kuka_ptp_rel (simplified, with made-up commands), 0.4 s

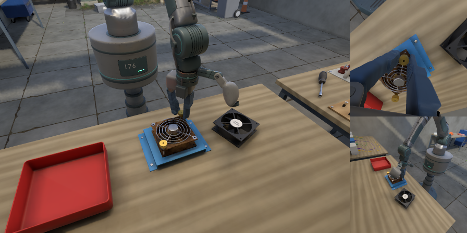R joints -7 47 95 -1 37 58, 615 70 80, 0 -1 -100, 77 64 0, 22. Torso joints 254. Camera 1027 -149 503, -67 30 -68, 40 92 1

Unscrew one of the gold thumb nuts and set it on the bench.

PTP_REL {A1 -0.24, A2 -0.89, A3 2.04, A4 0.51, A5 -1.33, A6 -50.93}
GRIP(0.2)
